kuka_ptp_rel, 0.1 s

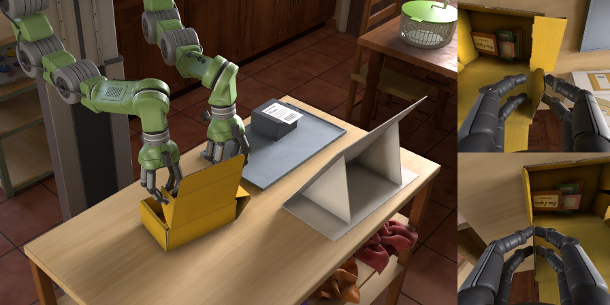R joints -11 17 57 37 42 -126 -32, 635 -99 170, 17 -1 -99, 6 100 0, 0, tips 18 -7 146, 18 7 146, -18 8 146, -18 -6 146. L joints -12 16 65 27 39 -122 -32, 635 91 177, 18 1 -98, -8 100 0, 28, tips 18 25 147, 18 -19 146, -18 -18 147, -18 18 147. Torso joints 752. Base. Camera 1579 -599 1068, -66 48 -59, 57 82 3

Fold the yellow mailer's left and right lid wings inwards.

L: PTP_REL {A1 0.28, A2 0.38, A3 1.33, A4 -0.67, A5 1.04, A6 -1.64, A7 0.68}
L: GRIP(29.1)
L: SET_thumb({thumb_x 0.0, thumb_y -1.5, thumb_z 0.1})
